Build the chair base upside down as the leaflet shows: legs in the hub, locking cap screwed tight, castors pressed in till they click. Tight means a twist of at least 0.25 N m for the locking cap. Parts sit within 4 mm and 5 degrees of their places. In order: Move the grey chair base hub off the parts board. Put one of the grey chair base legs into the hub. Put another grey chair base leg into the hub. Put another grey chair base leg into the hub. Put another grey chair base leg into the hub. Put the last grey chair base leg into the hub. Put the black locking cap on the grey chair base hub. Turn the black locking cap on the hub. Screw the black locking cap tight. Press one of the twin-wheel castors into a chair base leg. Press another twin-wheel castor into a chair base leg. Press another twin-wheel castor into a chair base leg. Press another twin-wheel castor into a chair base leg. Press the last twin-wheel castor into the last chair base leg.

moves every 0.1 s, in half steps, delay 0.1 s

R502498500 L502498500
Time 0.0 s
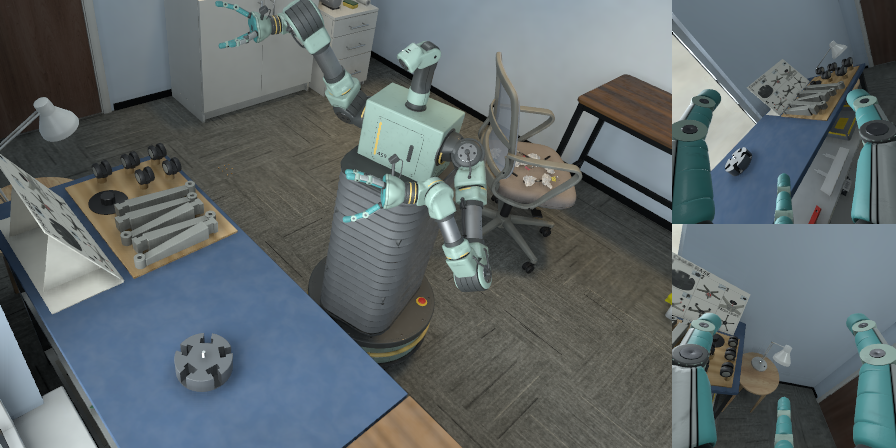C542 R436681671410507458457494590142t500418647i571541647m429541647e498649633 L539725539400507503503504600142t500582647i571459647m429459647e636775518

R502492500 L502492500
R502480500e497486495 L502480500e500484500
R503462503e499468496 L501462502e500466500
R503444503e499452496 L501444502e498448500
R503432503e500446492 L503430503e495436495
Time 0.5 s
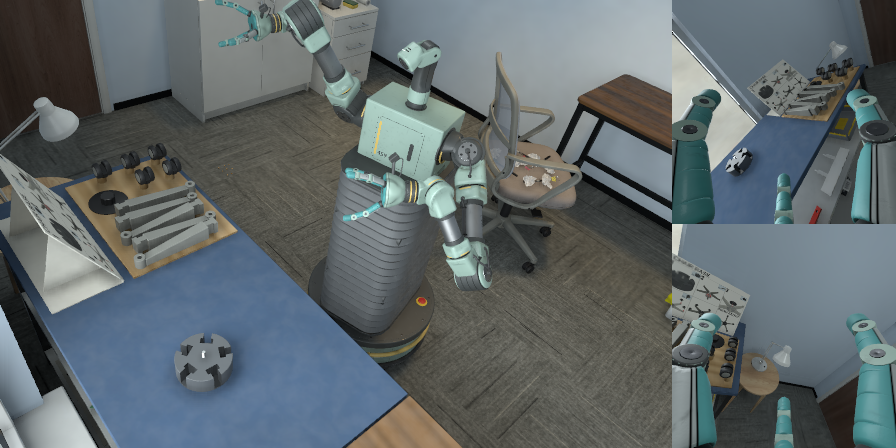C542 R436679671410507458457494590142t500418647i571541647m429541647e498647633 L539722539400507503504504600142t500582647i571459647m429459647e636773518

R503432503e498446491 L503432503e497438497
R502436500e498446491 L502436500e499440498
R502440500e497446493 L502440500e500444500
R502440500e497446495 L502440500e500444500
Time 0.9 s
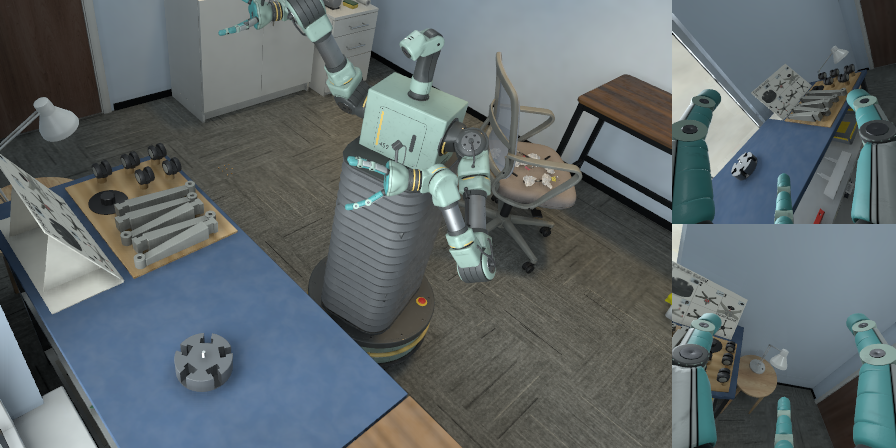C542 R436669671410507458457494590142t500418647i571541647m429541647e499638633 L539712539400507503504504600142t500582647i571459647m429459647e636763517

R503442503e497446495 L501442502e501446502
R503448503e496446499 L501448502e505450505
R503460503e496452501 L501462502e508464510
hold
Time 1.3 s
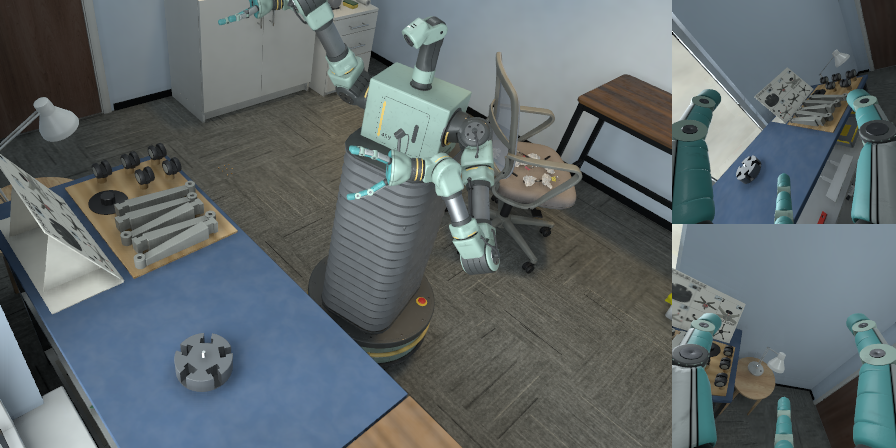C542 R436660671410507458457494590142t500418647i571541647m429541647e498629633 L539704539400507503504504600142t500582647i571459647m429459647e636754517

hold
R502496500
hold
hold
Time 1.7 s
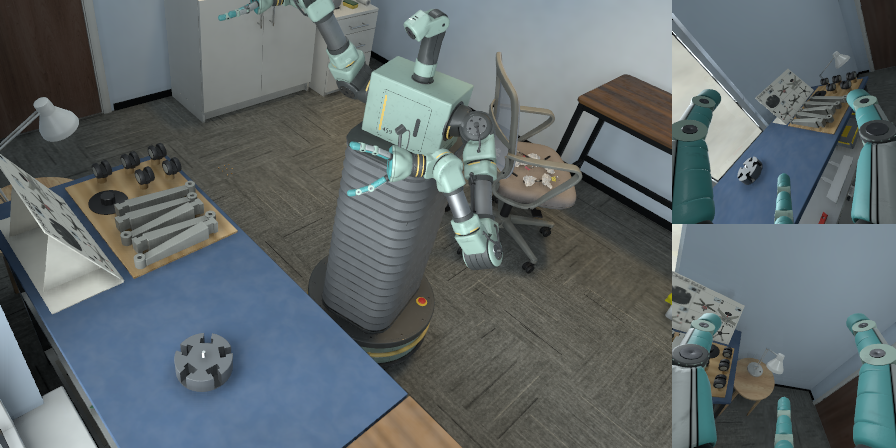C542 R436658671410507458457494590142t500418647i571541647m429541647e498625634 L539701539400507503504504600142t500582647i571459647m429459647e637752518

hold
hold
B501500500
B507502501
B515504502
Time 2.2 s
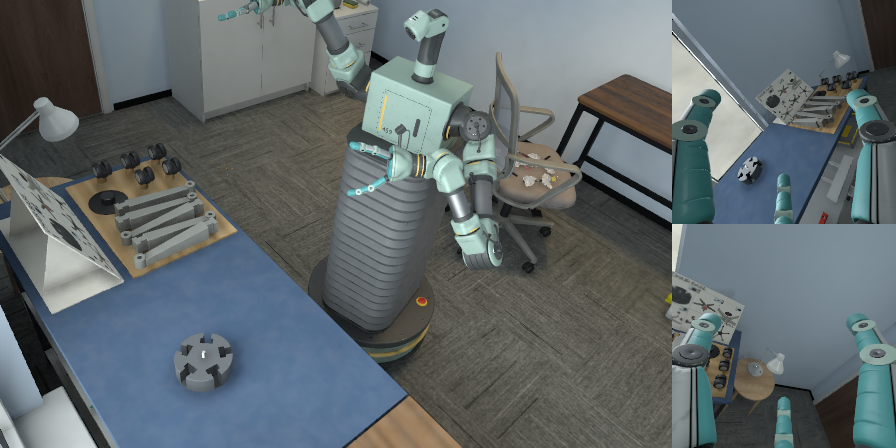C542 R436658671410507458457494590142t500418647i571541647m429541647e498625633 L539701539400507503504504600142t500582647i571459647m429459647e636752518

B523506503
B531509505
B539513505
L499496512 B546517504
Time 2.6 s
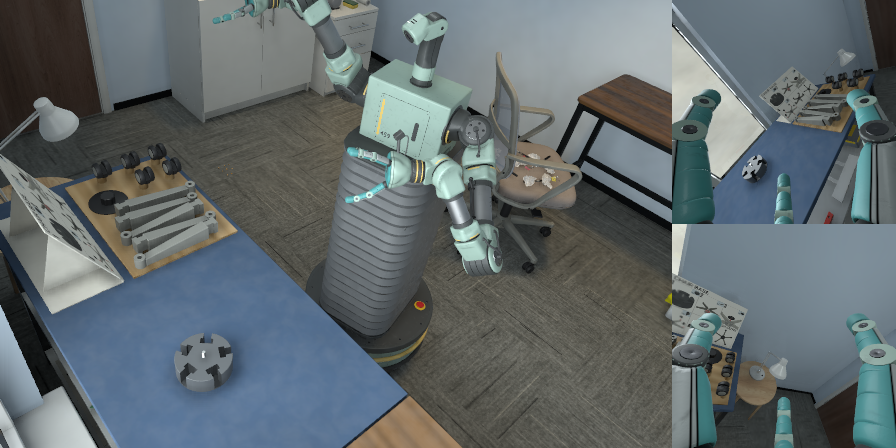C542 R432657660410507456456493590142t500418647i571541647m429541647e494625624 L537701529400507502502503600142t500582647i571459647m429459647e634752511

B553520501
B560524495
B563525497
B559519507
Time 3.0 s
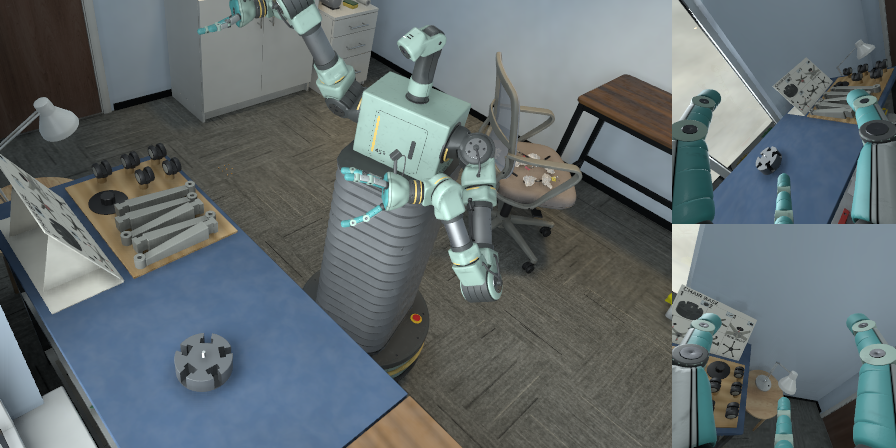C542 R426658638411507455454494589142t500418647i571541647m429541647e487624610 L533701506400507498498502600142t500582647i571459647m429459647e627750490

L492502527496506499500 B561519512
L491496539 B562520513
L492486560492510500500 B564524510
L506496510496510501500 B553518505
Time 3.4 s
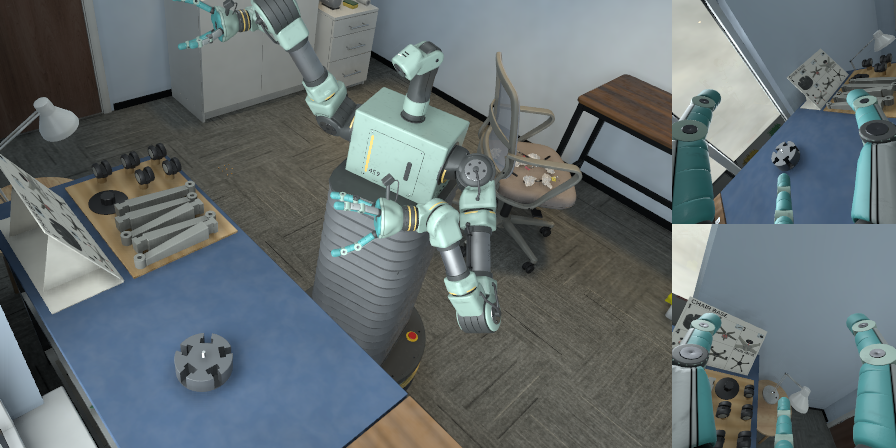C542 R415659611413507452452495587142t500418647i571541647m429541647e478624585 L526701482400508496496502600142t500582647i571459647m429459647e621749466

L519512455504504501500 B545513508
L518512449506496501500 B540511509
L510502486502494500500 B533509507
B526506505
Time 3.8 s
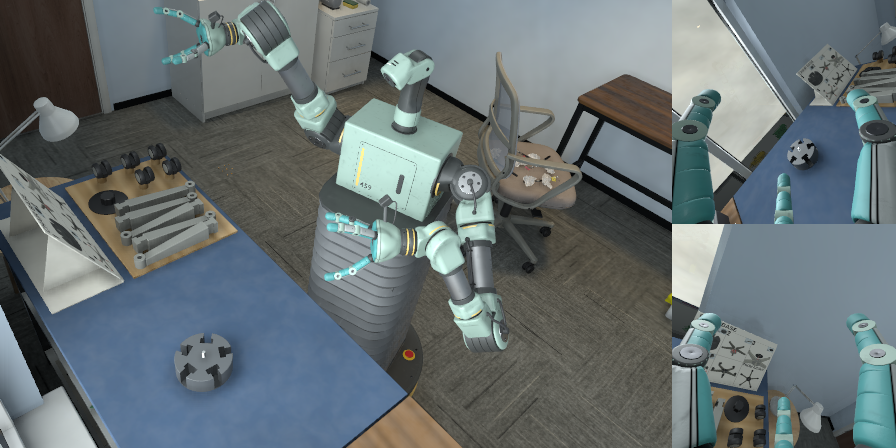C542 R412657582413507451451493587142t500418647i571541647m429541647e477625551 L525702459400507498498503600142t500582647i571459647m429459647e624751447

B519503503
B511501502
L502498500
hold
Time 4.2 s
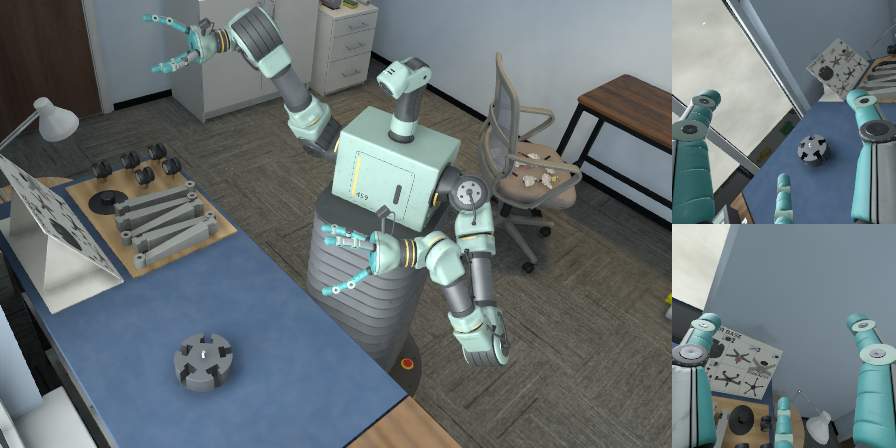C542 R408658574414507450450494586142t500418647i571541647m429541647e474625543 L522701452400507495495504600142t500582647i571459647m429459647e622751438

hold
hold
hold
hold
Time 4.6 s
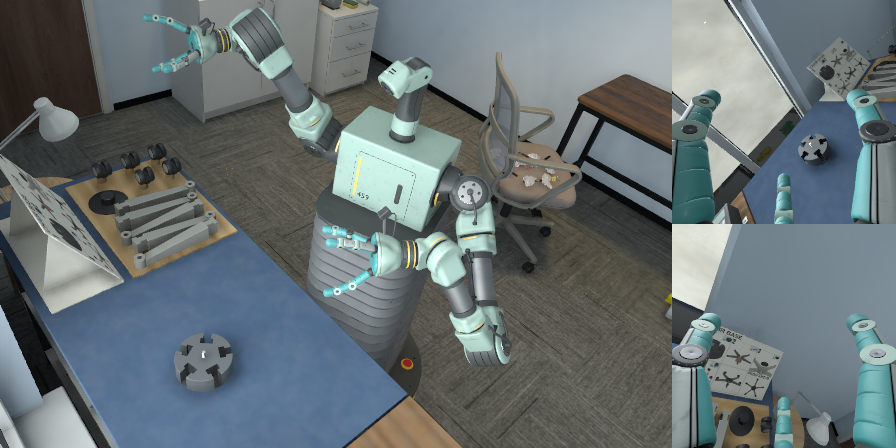C542 R409658573414507450450494586142t500418647i571541647m429541647e474625541 L523701451400507494495504600142t500582647i571459647m429459647e622751438

hold
hold
hold
hold
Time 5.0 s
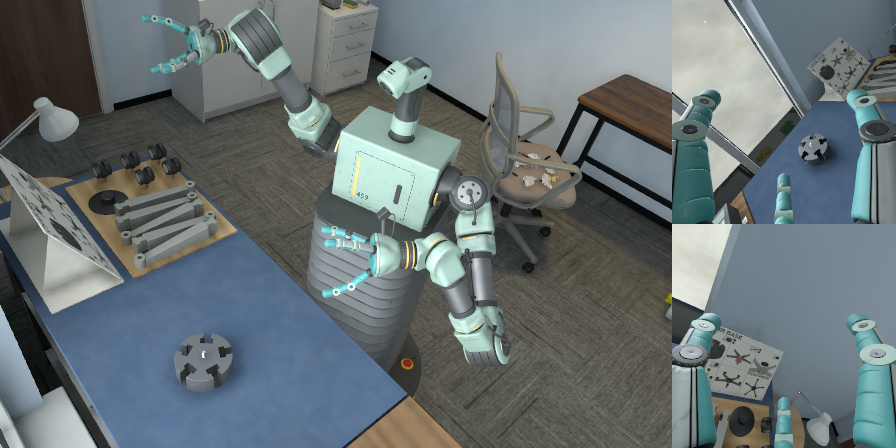C542 R408658573414507450450494586142t500418647i571541647m429541647e474625541 L523701451400507494495504600142t500582647i571459647m429459647e622751438

R501500502502500500500
R499504504504502499500
R499508506509502496500
R498512508514504495500
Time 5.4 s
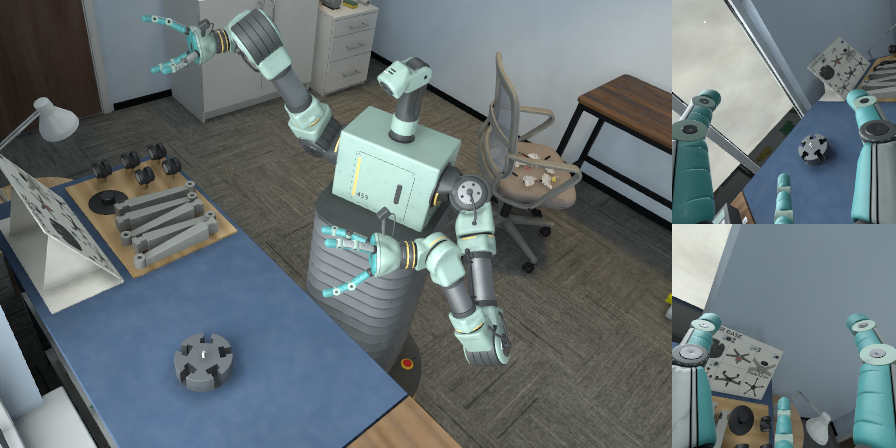C542 R408658573414508450450493586142t500418647i571541647m429541647e474625541 L523701451400507494495504600142t500582647i571459647m429459647e622751438

R496516509518504494500
R495520513522506493500
R494524517525506490500
R493530521529508489500
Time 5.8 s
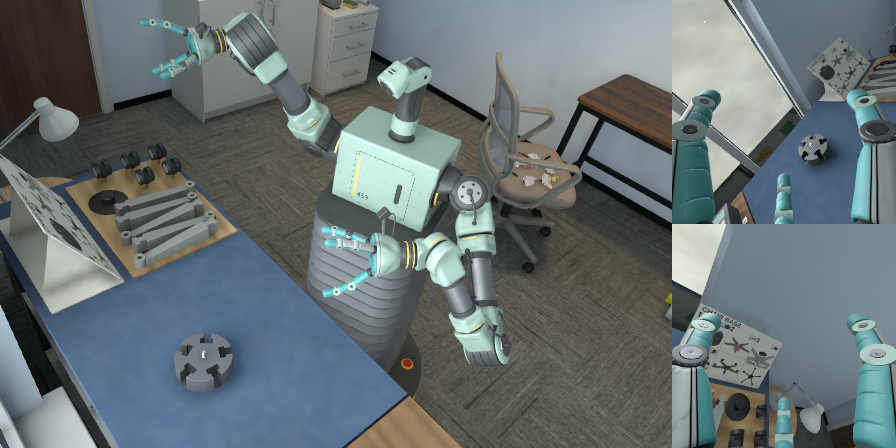C542 R407662575413516454452486586142t500418647i571541647m429541647e472627539 L523701451400507494495504600142t500582647i571459647m429459647e622751438

R494532525534508487500
R495534530541508485500
R496536534545510484500
R497536540550510481500
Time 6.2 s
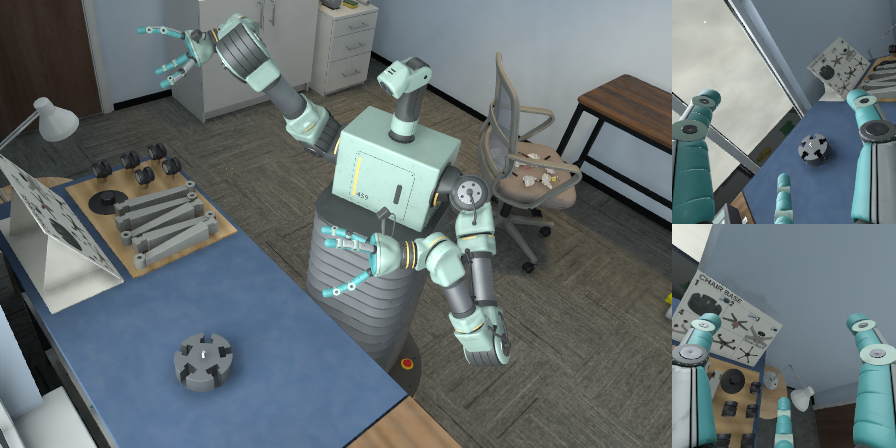C542 R406667579413530461454474584142t500418647i571541647m429541647e467632535 L523701451400507494495504600142t500582647i571459647m429459647e622751438

R498536545554512480500
R501534549559512477500
R504530554561514476500
R508524560566514475500
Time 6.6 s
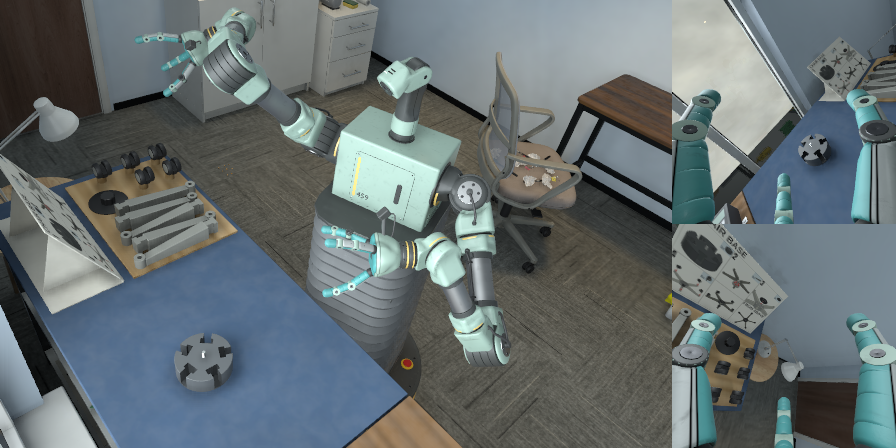C542 R405674586415548478454455577142t500418647i571541647m429541647e461640530 L523701451400507494495504600142t500582647i571459647m429459647e622751438

R512518562570514472500
R515508565575514471500
R519498568580516468500
R523486567582518466500e447610473
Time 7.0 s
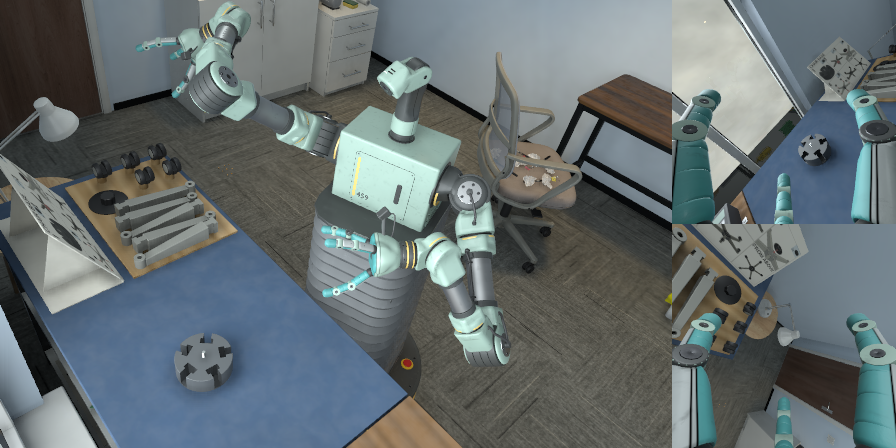C542 R407678596423564506451436559142t500418647i571541647m429541647e453651525 L523701451400507494495504600142t500582647i571459647m429459647e622751438

R526470564586518465500e448616477
R529456558589518462500
R529440550594520461500
R532424538596522459500
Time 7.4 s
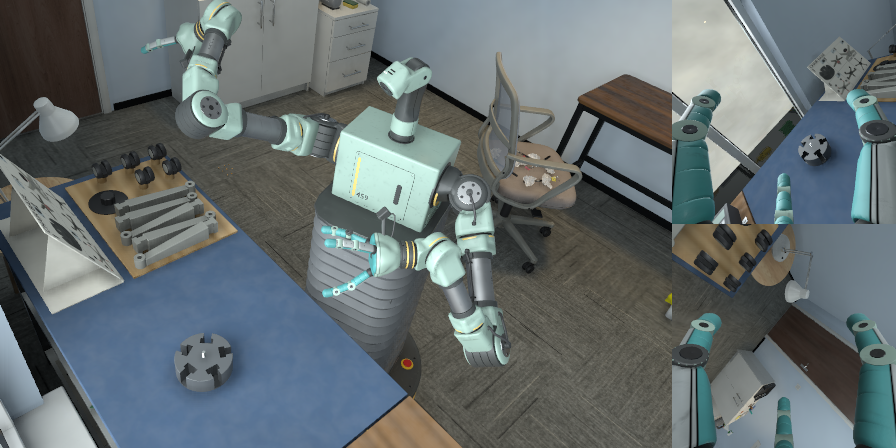C542 R411674607438566543442425531142t500418647i571541647m429541647e446667522 L523701451400507494495504600142t500582647i571459647m429459647e622751438

R530408521600522458500
R529394501603524457500
R524384477607526456500
R520378451610528454500e470640530
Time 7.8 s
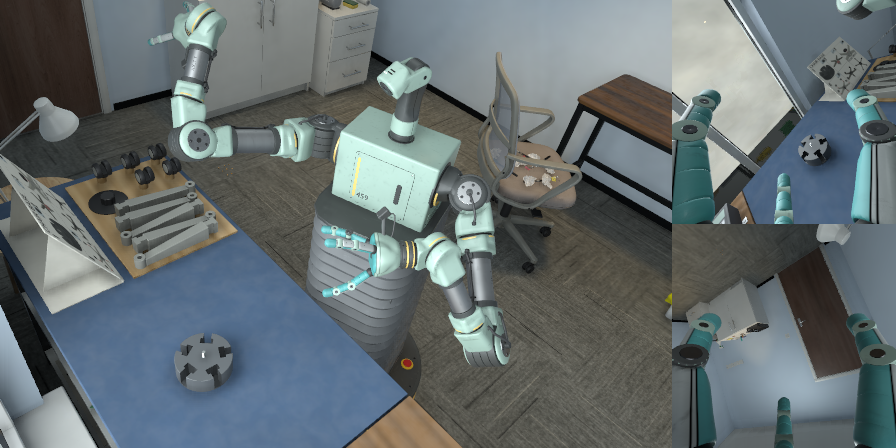C542 R416660611459544579427432500142t500418647i571541647m429541647e440685521 L523701451400507494495504600142t500582647i571459647m429459647e622751438

R513376421612528455500
R506378390615530456500
R497386357617532456500
R487402322621534457500
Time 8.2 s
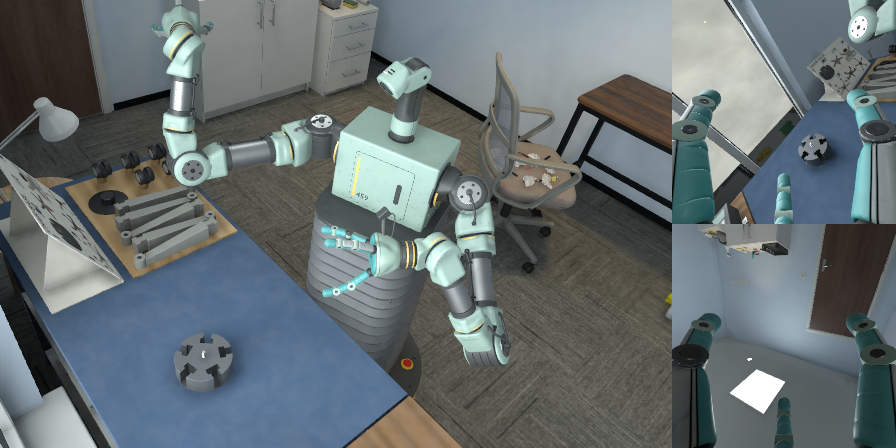C542 R418639600478497597411460479142t500418647i571541647m429541647e435706526 L523701451400507494495504600142t500582647i571459647m429459647e622751438

R478424291623536459500
R471454267625540460500e499618584
R470484252628548463500e500608603
R478516248632560466500e498590623
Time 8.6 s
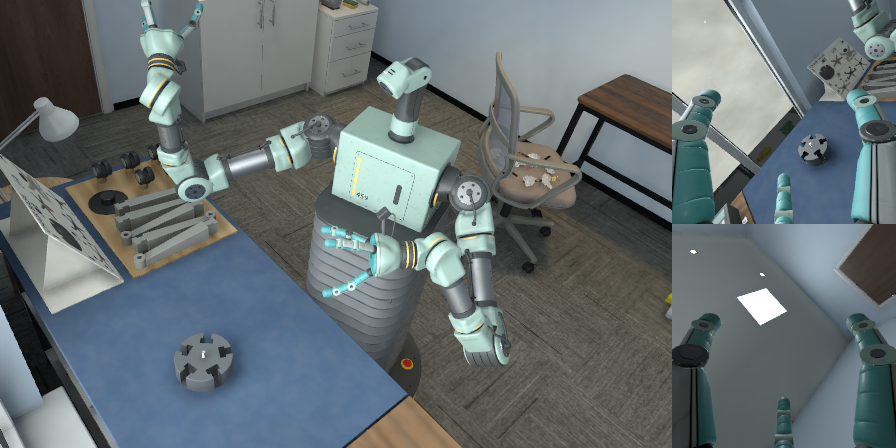C542 R415626568489441580402495483142t500418647i571541647m429541647e434725536 L523701451400507494495504600142t500582647i571459647m429459647e622751438

R488546248635574470500e494568645
R497578253638590481500e492542663
R502616258641602495500e494516673
R502666258647608512500e495486676
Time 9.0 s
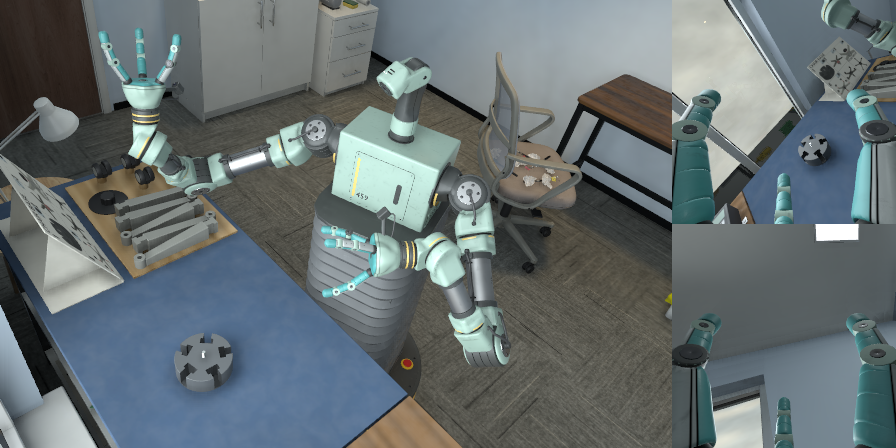C542 R413632527497403523404509526142t500418647i571541647m429541647e434738556 L523701451400507495495504600142t500582647i571459647m429459647e622751438

R505726253654600528500e497468658
R517762255650576536500e499466609
R539760267633542528500e498482543
R568730284611512516500
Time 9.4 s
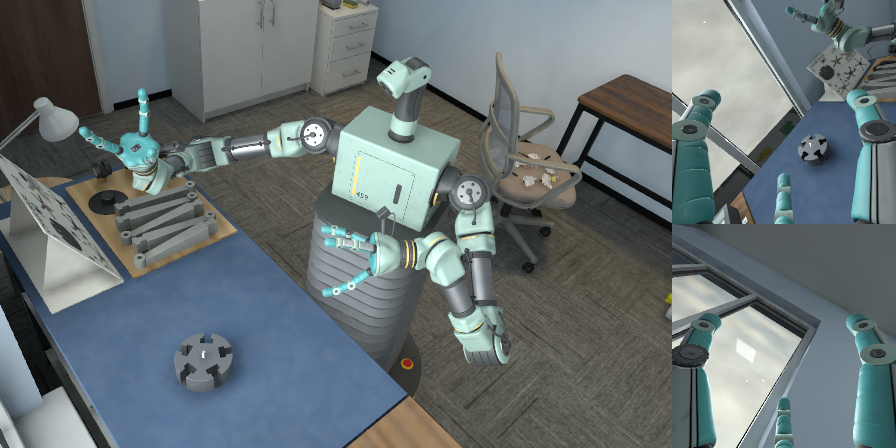C542 R413665486501415447429462559142t500418647i571541647m429541647e433736580 L523701451400507495495504600142t500582647i571459647m429459647e622751438

R595694299591492505500
R621668311582482501500
R640652326576478502500
R652642343575476505500
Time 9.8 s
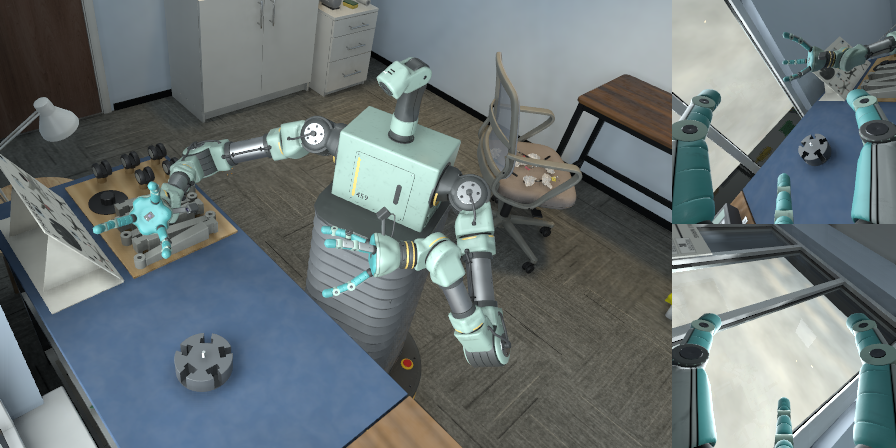C542 R427698453505452413431435532142t500418647i571541647m429541647e433738575 L523701451400507494495504600142t500582647i571459647m429459647e622751438

R660634361572476509500
R664628381571476515500
R661624401569478522500e503478392
R652618421566480526500e502464396
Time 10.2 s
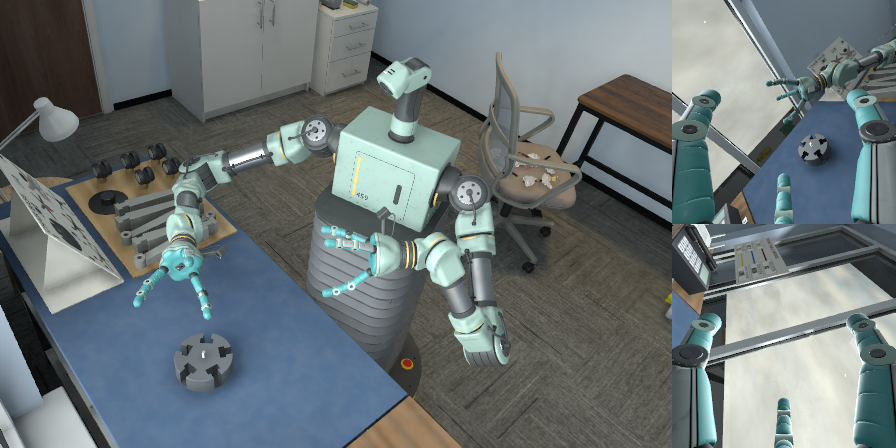C542 R450722431517488402432427497142t500418647i571541647m429541647e434740560 L523701451400507494495504600142t500582647i571459647m429459647e622751438

R633610441563486529500e503456400
R608596460561490527500
R576580475561498521500
R546564488558506514500
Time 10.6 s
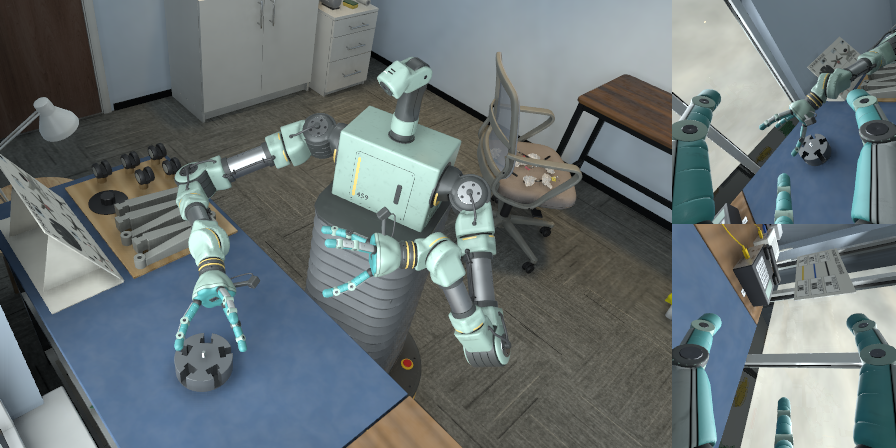C542 R470740421524523406444424467142t500418647i571541647m429541647e435735545 L523701451400507494495504600142t500582647i571459647m429459647e622751438

R521548499556512505500
R502532509556518499500
R488520516553524494500
R482510524551528492500
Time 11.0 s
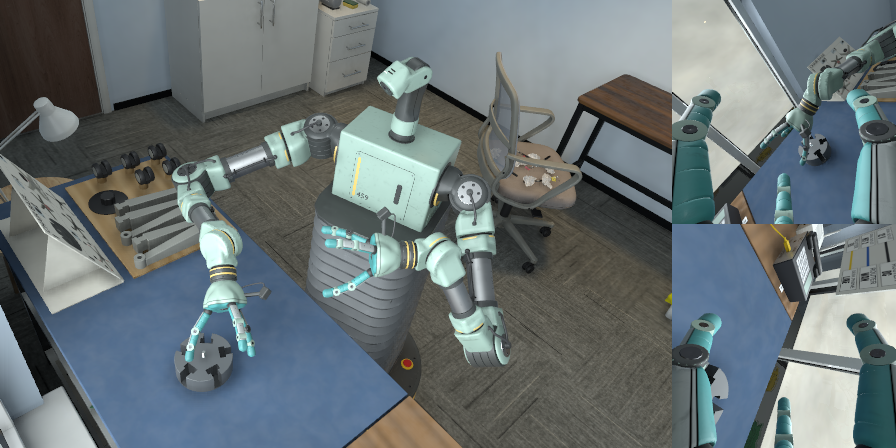C542 R473749421517551416443435449142t500418647i571541647m429541647e435728535 L523701451400507494495504600142t500582647i571459647m429459647e622751438

R479504530547528493500
R480496534545528494500
R479492536542526496500
R481488539540526497500
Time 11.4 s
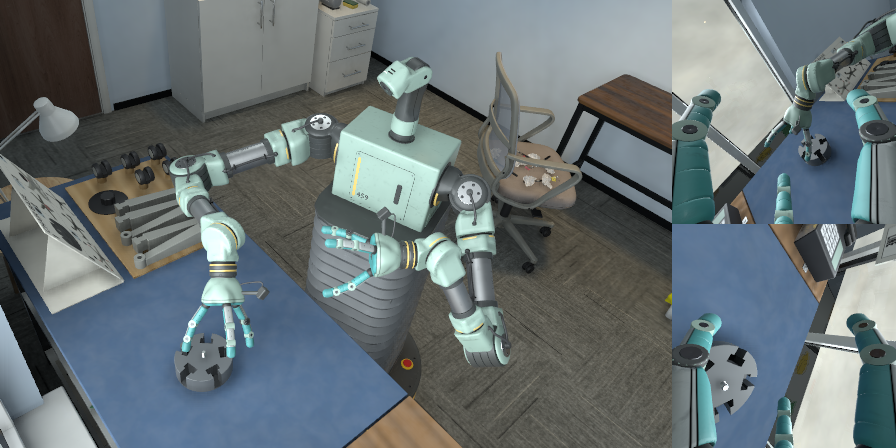C542 R470751425508570429433451444142t500418647i571541647m429541647e435719531 L523701451400507494495504600142t500582647i571459647m429459647e622751438

R481486539537524501500e504450476
R481484539534524502500e506456477
R481480539530522503500e507464477
R483478537528520503500
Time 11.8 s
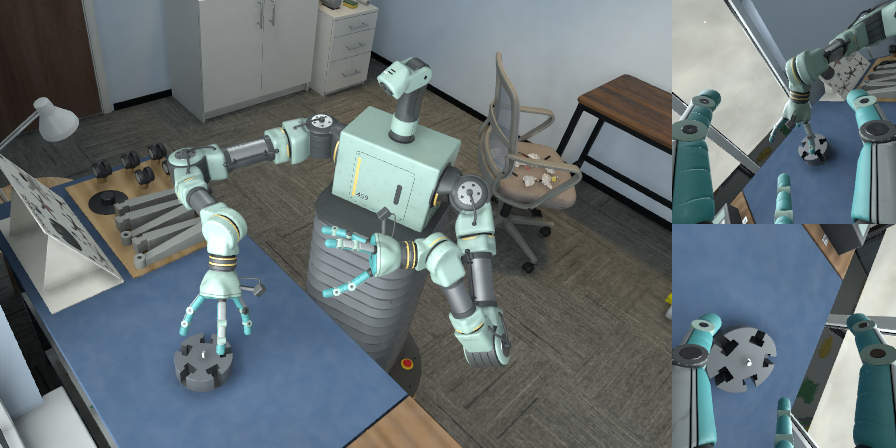C542 R466750431500583444425463445142t500418647i571541647m429541647e435711527 L523701451400507494495504600142t500582647i571459647m429459647e622751438

R483476535524518504500
R486478534521516505500
R486478532519516505500e505468487
R487478528517514506500e506476485
